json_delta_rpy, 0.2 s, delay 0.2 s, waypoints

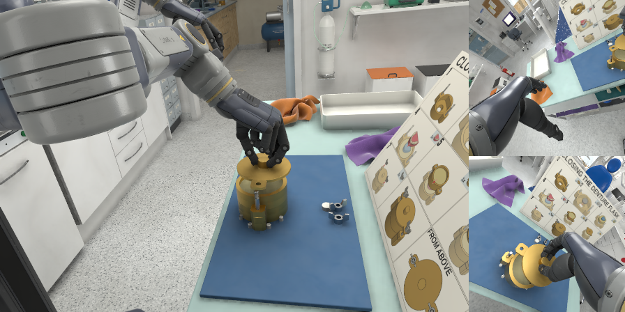R 513 -165 131, 0 0 -100, 91 -41 0, 13, tips 16 32 124, 24 61 125, 7 61 126, -10 43 56, -22 42 51. L 460 182 262, 0 0 -100, -98 17 0, 96, tips 15 12 123, 21 -106 124, 4 -106 125, -13 -107 122, -28 -104 102. Base. Camera 365 -688 433, 16 87 -47, 97 -24 -11

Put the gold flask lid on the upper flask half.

{"right": {"position": {"x": -3.8, "y": 16.1, "z": -2.8}, "rotation": {"roll": 0.4, "pitch": 0.2, "yaw": -0.1}, "grip": 0.00, "thumb": {"thumb_x": 1.5, "thumb_y": 19.8, "thumb_z": -7.0}, "index": {"index_x": -1.2, "index_y": -7.2, "index_z": -2.4}, "middle": {"middle_x": -1.4, "middle_y": -9.1, "middle_z": -3.7}, "ring": {"ring_x": -0.1, "ring_y": -0.7, "ring_z": 0.7}, "little": {"little_x": 0.9, "little_y": -1.4, "little_z": 1.3}}, "left": {"position": {"x": -0.4, "y": -0.2, "z": -0.1}, "rotation": {"roll": 0.2, "pitch": 0.1, "yaw": 0.5}}, "base": {"forward": 0.3, "left": 0.0, "turn_left": 0.0}}
